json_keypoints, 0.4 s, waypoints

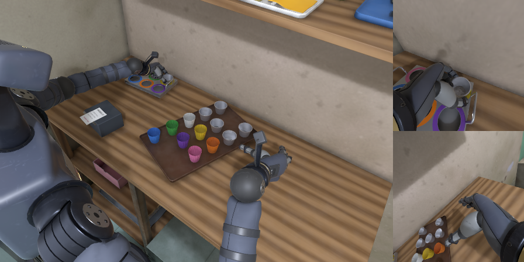R 575 -254 267, 45 76 -47, 81 -57 -14, 96, tips 15 -12 123, 21 106 124, 4 106 125, -13 107 122, -28 104 102. L 723 466 39, 53 -36 -77, -56 -83 -1, 38, tips 15 -11 125, 15 -84 126, 6 -44 72, -10 -40 64, -22 -39 58. Base. Camera 92 -531 863, 45 53 -71, 78 -62 3
{"right": {"points": [521.1, -344.6, 323.2, 528.4, -220.5, 275.0, 622.4, -286.5, 259.0], "thumb": [14.9, -12.0, 123.1], "index": [21.1, 105.6, 124.2], "middle": [3.9, 106.3, 125.3], "ring": [-12.6, 106.7, 121.6], "little": [-28.2, 104.4, 102.2]}, "left": {"points": [659.4, 508.6, 130.9, 706.8, 441.9, 38.5, 739.5, 489.7, 38.9], "thumb": [14.9, -10.7, 124.6], "index": [14.7, -83.8, 125.6], "middle": [6.0, -43.6, 71.7], "ring": [-9.8, -40.2, 63.6], "little": [-21.5, -39.5, 57.8]}, "base": [0.0, 0.0, 0.000]}

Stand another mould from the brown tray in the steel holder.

{"right": {"points": [521.1, -344.7, 323.2, 528.4, -220.6, 275.0, 622.4, -286.6, 259.0]}, "left": {"points": [659.4, 508.2, 137.7, 704.9, 438.5, 45.3, 741.5, 492.1, 45.7], "thumb": [14.9, -5.5, 124.6], "index": [14.7, -88.1, 125.6], "middle": [6.0, -43.6, 73.7], "ring": [-9.8, -40.2, 65.1], "little": [-21.5, -39.5, 58.8]}}
